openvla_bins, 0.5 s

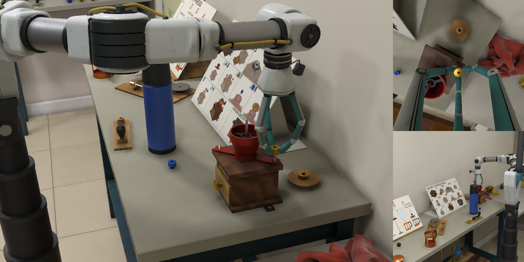R 181 39 1189, 4 89 46, 24 44 -87, 18, tips 0 -15 198, 13 8 198, -13 8 198. Base. Camera 733, -4 -89 -46

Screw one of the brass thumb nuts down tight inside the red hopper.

128 136 132 128 126 127 4 128 127 128 127 129 128 129 129 128 128 128 128
